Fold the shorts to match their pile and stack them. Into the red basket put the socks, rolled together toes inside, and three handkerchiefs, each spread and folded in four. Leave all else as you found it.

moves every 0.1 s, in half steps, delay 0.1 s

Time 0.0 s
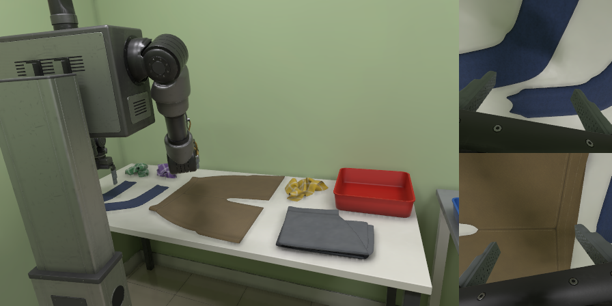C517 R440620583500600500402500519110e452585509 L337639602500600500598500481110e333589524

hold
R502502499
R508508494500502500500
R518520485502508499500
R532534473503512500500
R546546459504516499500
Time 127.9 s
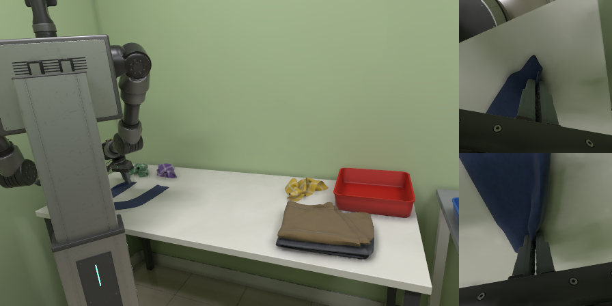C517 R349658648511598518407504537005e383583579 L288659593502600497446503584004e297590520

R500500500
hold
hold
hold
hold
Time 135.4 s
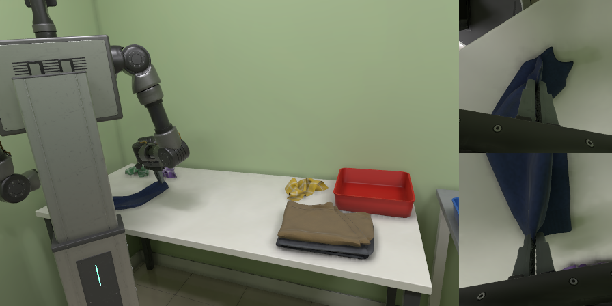C517 R401651622514598516413504548004e433593554 L334651574508599508456496590004e304595498

R492520509 L491520511
L498504501498500501500
hold
hold
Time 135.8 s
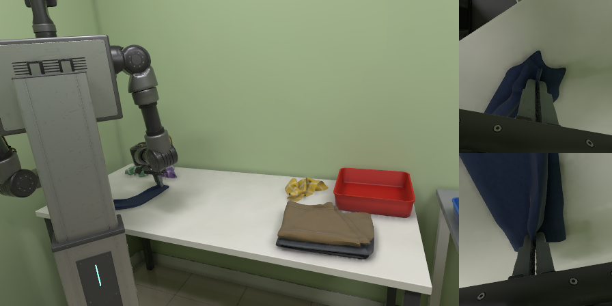C517 R398657624514598516413505548004e424594552 L331657578503600501456501590004e306594504

hold
hold
hold
hold
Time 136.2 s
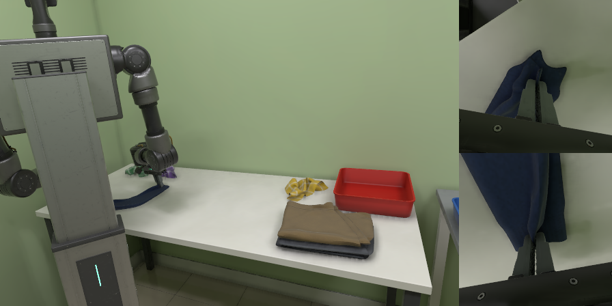C517 R399657624514598516413504548004e424594552 L332657577504600501456501590004e306594504

R498500501500500500540 L498500501500500500540
R490500506500500500540 L495500509500500500540
R479500512500500500540 L490500522500500500540
R473496515500500500540 L486496527500500500528
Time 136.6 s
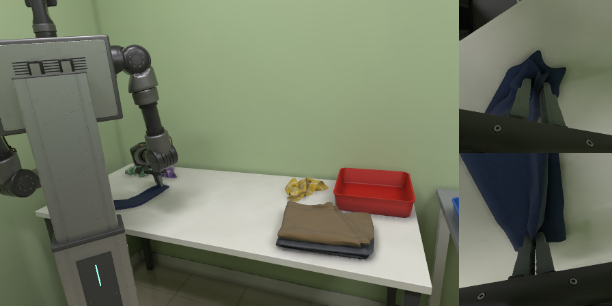C517 R397656625514598516413504548017e423594553 L331656578504600501456501590029e306593506

R475490513 L486490527
R481472511 L490472519
R488454507 L495454512
R492440506 L498442507
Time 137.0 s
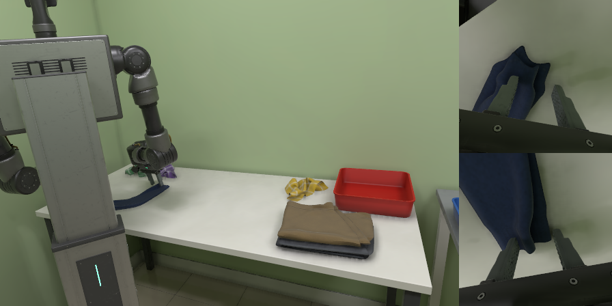C517 R393654627514598516413504548050e424594558 L329654583504600501456501590050e306593508

R494444502 L498444507
R497464503 L498464504
hold
R499496498
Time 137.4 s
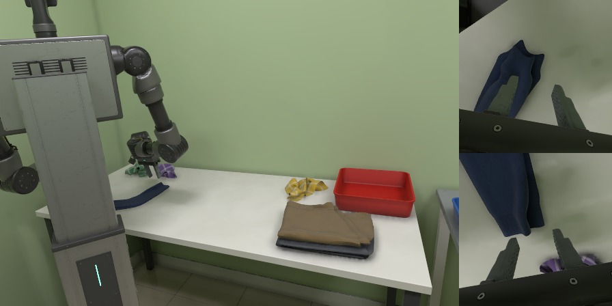C517 R392644628514598517413504548050e433590568 L328644584503600501456501590050e303593510

hold
hold
L477492498503516503500
L453486497502530506500
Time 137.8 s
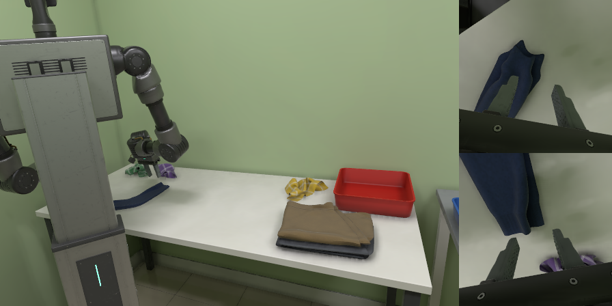C517 R392644628514598516413504548050e434590568 L328644584504600501456501590050e303593510

L438484495504540507500
L438484495504540507500
L440484493504540507500
L441484495504540507500
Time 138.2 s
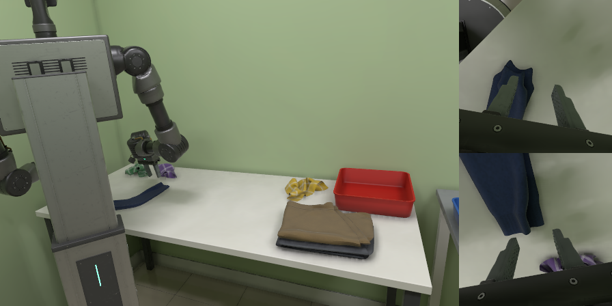C517 R392644628514598516413504548050e434590568 L318641583500600503478497598050e297594508

L441484495504540507500
L441484495504540507500
R500500500 L441484495504538507500
L442484496504538507500
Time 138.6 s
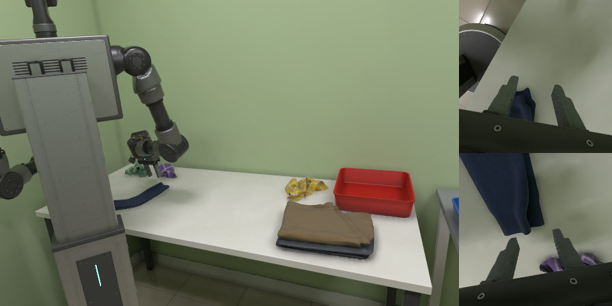C517 R392644628514598516413504548050e434590568 L305638582495600507509494599050e290594503

L442484496505538509500
L442484496505540509500e496502477
L441484495504540507500e502502477
L441484495504540507500
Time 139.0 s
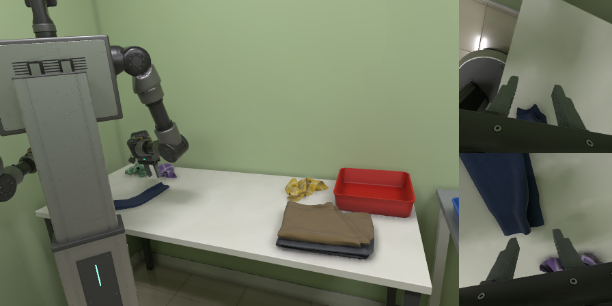C517 R392644628514598516413504548050e433590568 L295635581492599511533492594050e289594500

L441484495504540507500
L442484496504540507500
L443482498504538507500
L446484498504536507500
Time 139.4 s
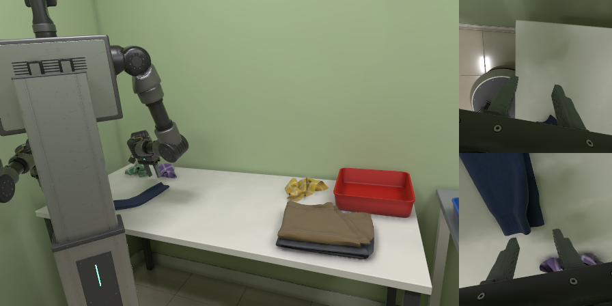C517 R392644628514598516413504548050e433590568 L282631580492598516560492579050e291595496

L463490497504524505500
L486496499
hold
hold
